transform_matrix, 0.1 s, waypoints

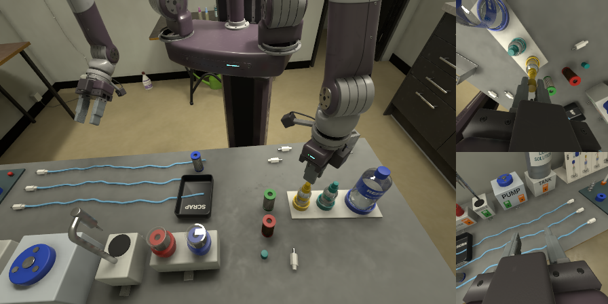R 457 -297 201, 83 12 -54, 14 -99 0, 47. L 388 378 160, 1 0 -100, 91 -42 1, 17. Base. Camera 730 337 596, -58 -32 -75, -41 91 -7
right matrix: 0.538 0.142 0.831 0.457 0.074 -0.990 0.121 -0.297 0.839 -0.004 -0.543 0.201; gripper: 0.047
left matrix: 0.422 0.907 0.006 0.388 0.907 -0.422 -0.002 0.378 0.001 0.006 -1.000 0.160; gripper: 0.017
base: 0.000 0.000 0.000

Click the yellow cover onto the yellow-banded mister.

right matrix: 0.538 0.142 0.831 0.457 0.072 -0.990 0.122 -0.298 0.840 -0.006 -0.543 0.200
left matrix: 0.435 0.900 0.008 0.389 0.900 -0.435 -0.003 0.376 0.001 0.008 -1.000 0.145; gripper: 0.000
